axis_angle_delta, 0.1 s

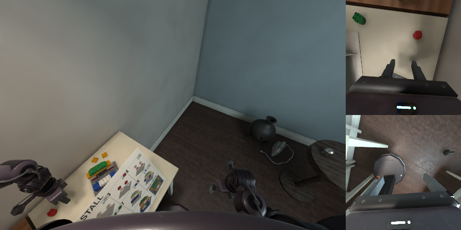R 242 -250 117, 0 0 -100, 0 -100 0, 110. L 228 529 100, -13 8 -99, 53 85 0, 45. Base. Camera 130 2 803, 67 -1 -75, -2 -100 0

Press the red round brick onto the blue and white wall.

right position: 0.0 0.0 0.0
left position: -2.8 4.6 -2.2; rotation: -0.36 -0.61 0.70 6.7
base: 0.0 0.0 0.0
